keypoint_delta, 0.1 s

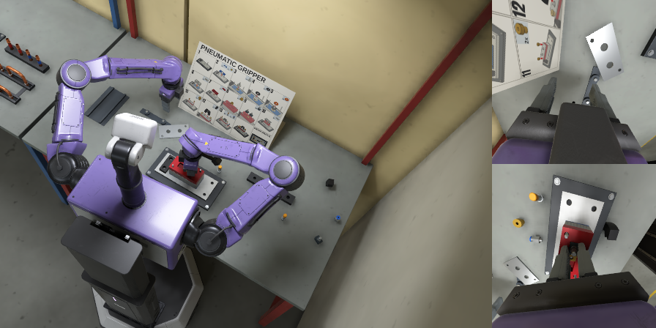R -7 1443 704, 0 100 0, -11 0 -99, 19. L -102 1463 1007, 0 100 0, -50 0 -87, 66. Base. Camera 1547, 12 88 45, 99 -13 0

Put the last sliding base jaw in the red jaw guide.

R500487500500500500500500500 L500500500 B500500500
